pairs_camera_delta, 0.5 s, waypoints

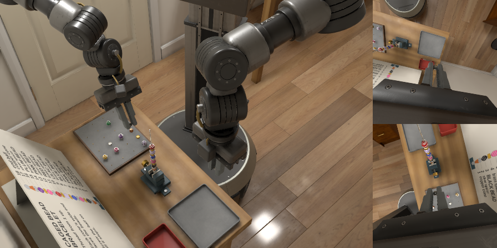R -154 -4 1137, 25 82 51, -79 48 -38, 11. L 65 94 911, 0 63 78, 67 58 -46, 11. Base. Camera 1045, 0 -63 -78

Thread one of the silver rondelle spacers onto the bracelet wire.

R: position x=+40 y=-21 z=-112 rotation rx=+0.0 ry=-0.1 rz=+0.1 grip=-3 | L: position x=+0 y=+0 z=+0 grip=-10 | base forward=+0 left=+0 turn_left=+0.0
